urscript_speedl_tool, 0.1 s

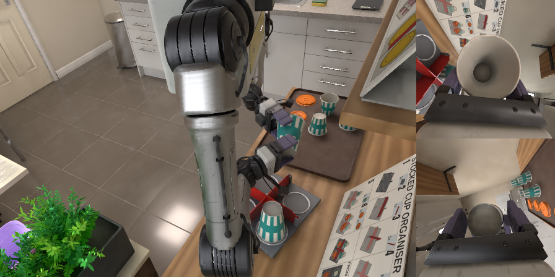R 172 658 680, 88 -9 46, -2 98 22, 78. L 171 642 752, 48 19 -86, 2 -98 -21, 76. Base. Camera 896, -7 65 75, 99 11 0

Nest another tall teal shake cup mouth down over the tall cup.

speedl(in_tool([0.000, 0.000, 0.000, 0.00, 0.00, 0.00]), a=5) # right
rq_move(91) # right
speedl(in_tool([0.000, 0.000, 0.000, 0.00, 0.00, 0.00]), a=5) # left
rq_move(50) # left
set_base([0.000, 0.000, 0.00])
